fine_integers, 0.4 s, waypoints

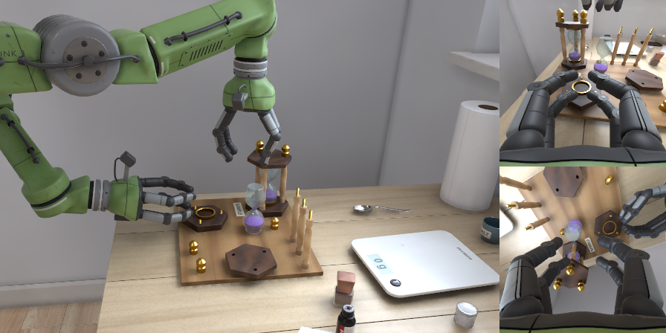R 551 68 171, -1 0 -100, -93 36 1, 51, tips 18 -37 147, 18 30 147, -18 30 147, -18 -29 147. L 436 88 63, 98 11 -18, 11 -99 1, 13, tips 18 15 146, 18 -15 146, -18 -15 147, -18 15 147. Base. Camera 414 -733 506, 16 90 -41, 99 -16 4
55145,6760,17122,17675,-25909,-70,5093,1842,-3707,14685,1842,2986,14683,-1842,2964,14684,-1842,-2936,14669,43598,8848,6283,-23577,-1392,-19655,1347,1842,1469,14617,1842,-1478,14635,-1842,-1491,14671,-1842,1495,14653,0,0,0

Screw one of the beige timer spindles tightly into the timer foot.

60493,3466,16931,26832,-16403,-1,2733,1842,-2562,14589,1842,1891,14581,-1842,1870,14582,-1842,-1843,14567,43540,8882,6268,-23627,-1386,-19632,1398,1842,1467,14615,1842,-1545,14715,-1842,-1546,14715,-1842,1451,14716,-1,-4,2
